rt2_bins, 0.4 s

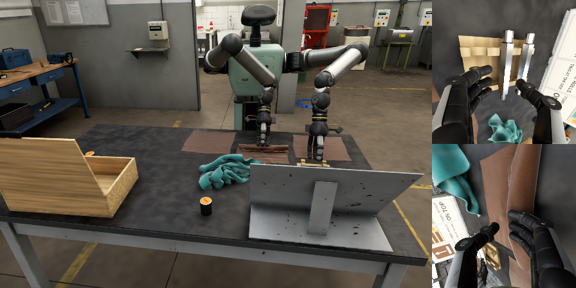R 483 28 50, 65 -7 -75, -75 10 -66, 16, tips 0 -18 145, 23 15 146, 0 16 146, -23 16 147. L 665 235 79, 44 -5 -89, 89 -9 45, 42, tips 0 31 145, 23 -29 147, 0 -29 147, -23 -29 146. Base. Camera 1679 -106 666, -88 -7 -46, -6 100 -3

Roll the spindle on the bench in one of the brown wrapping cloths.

0 128 129 125 128 128 128 218 128 128 128 128 130 129 128 130 129 128 128 128 128 128 128 128 128 128 171 128 128 128 128 128 128 128 128 128 128 128 128 128 128 128
